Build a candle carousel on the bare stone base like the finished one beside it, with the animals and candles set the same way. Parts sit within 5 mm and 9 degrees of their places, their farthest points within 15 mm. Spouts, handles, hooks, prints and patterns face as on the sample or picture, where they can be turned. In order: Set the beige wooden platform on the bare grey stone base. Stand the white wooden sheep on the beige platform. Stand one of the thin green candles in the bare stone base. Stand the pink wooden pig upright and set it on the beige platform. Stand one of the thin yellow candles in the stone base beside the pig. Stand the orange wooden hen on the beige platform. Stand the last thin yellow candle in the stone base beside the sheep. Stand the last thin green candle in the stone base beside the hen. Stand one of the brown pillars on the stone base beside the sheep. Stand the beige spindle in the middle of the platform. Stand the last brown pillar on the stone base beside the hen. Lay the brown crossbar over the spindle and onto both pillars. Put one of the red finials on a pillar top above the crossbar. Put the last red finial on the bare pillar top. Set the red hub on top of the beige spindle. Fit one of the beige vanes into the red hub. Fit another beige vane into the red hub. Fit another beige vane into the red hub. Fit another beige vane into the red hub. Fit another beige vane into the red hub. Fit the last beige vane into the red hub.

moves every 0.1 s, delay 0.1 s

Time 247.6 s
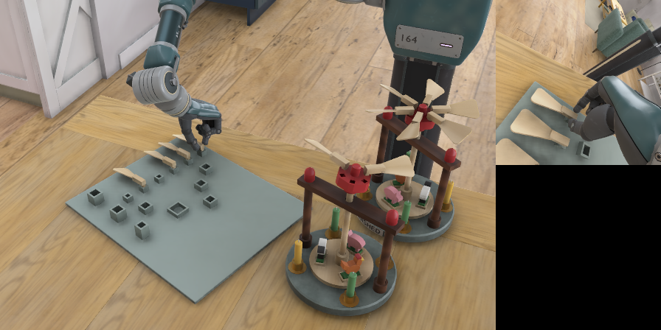C538 R471710536507600494568499573003t515534624i516560625m507543574r490540566l479539560e470626586

Rt500504500i501495500
Rt501504499i501496499
Rt501509496i502491496m500500498r500500498l500500498
Rt502515494i503485494m500500497r500500497l500500497
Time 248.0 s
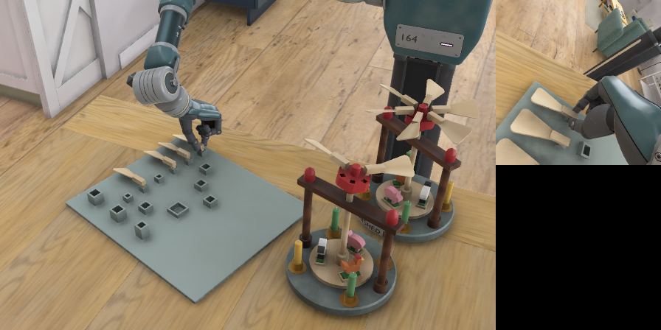C538 R471710536507600494568500573000t515535625i516558626m507543574r490540566l479539560e470626586

R501499500i502485494m500500497r500500497l501500497
R500489501500499500500m500500497r500500497l501501497
R500477501500497500500m500500497r500500497
R501465499501490501500m500500497r500500497l500500498
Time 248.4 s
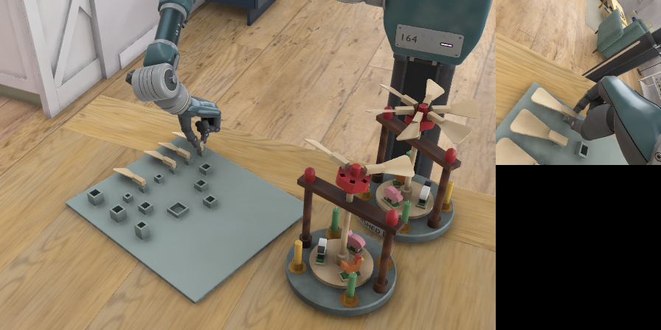C538 R470706536507600494567499574000t515536624i516557625m507543570r490540562l479540556e470626587

R503456496502484501500m500500497r500500497l500500498
R506453492502482501500
R509455488502481501500m500500497r500501497l500501498
R512461485502483501500e498484483
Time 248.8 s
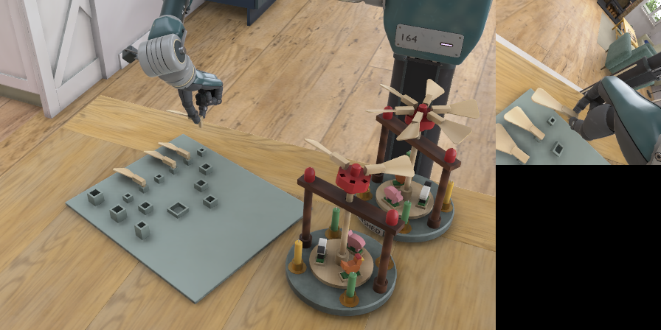C538 R472688533507600497549499587000t515536624i516557625m507543566r491540559l479540553e470623587

R514467483501485501500e499473479
R515469481501485501500m500501498r499501499l500501499e501466476
R518468478502483501500e504461470
R522468473502482502500e507461464
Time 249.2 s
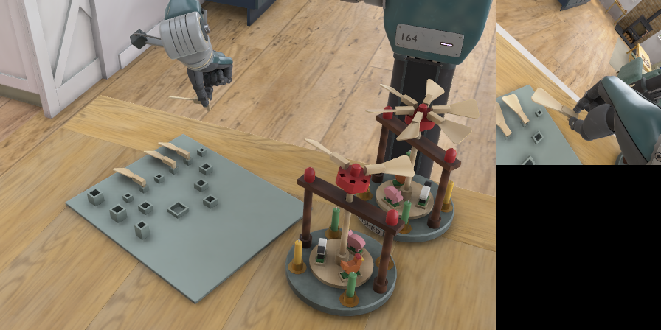C538 R477673525506600501526498597000t515536624i516557625m507544564r490541557l479541552e470613579

R525469470501482502500m500501499r500501499e510463463
R526472469501481501500e512468463
R527474468501481501500e515470461
R528477466501481501500e519471461
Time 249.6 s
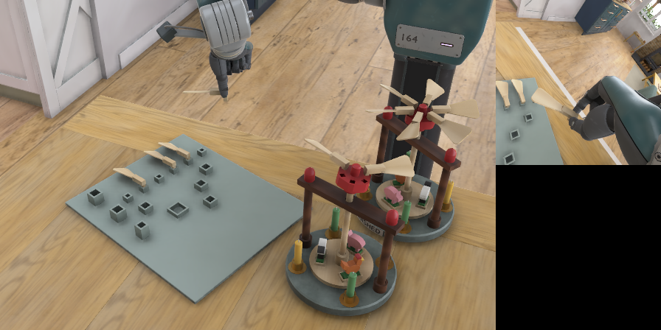C538 R487659512503600504498496600000t515536624i516557625m507545563r490542556l478541551e474597562

R529479465500481501500e522474461
R529480465500481502500e525474463
R529482465500481502500e528475463
R530484464500482502500e528481465
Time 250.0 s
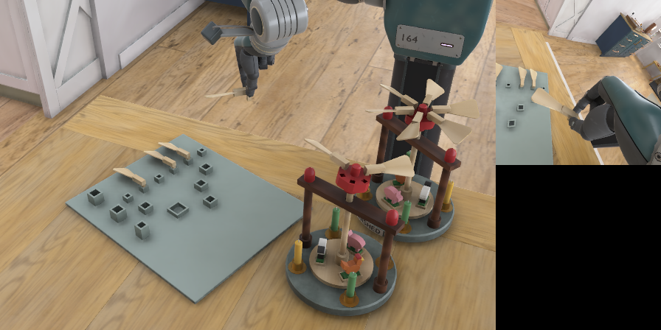C538 R499650496499600505469495595000t515536624i516557625m507545563r490542556l478541551e484585545

R530486464500482501500e528487466
R530487463500481501500e529488468
R531488463500481502500e536483470
R531489463499481502500e539483473
